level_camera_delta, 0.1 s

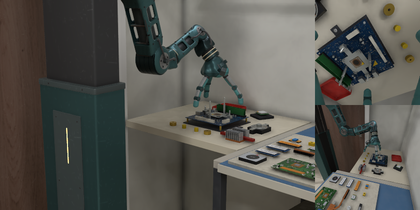R 202 398 1762, 0 100 -1, -95 1 31, 148, tips 0 -95 146, 81 47 147, -82 47 147. Base. Camera 496, 0 23 97, 100 1 0

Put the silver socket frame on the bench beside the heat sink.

R489531526501495501499t500507503i491495504m508495504
